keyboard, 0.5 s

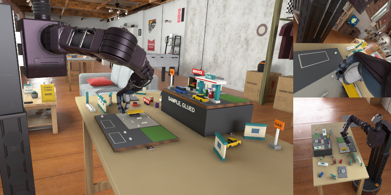R -92 279 872, 0 100 1, -81 -1 59, 5, tips 12 29 105, 21 46 106, 5 47 105, -9 36 47, -18 35 43. Base. Camera 1187, 1 25 97, 100 -3 0

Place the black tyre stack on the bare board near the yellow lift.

> a1 f9 s2 x5
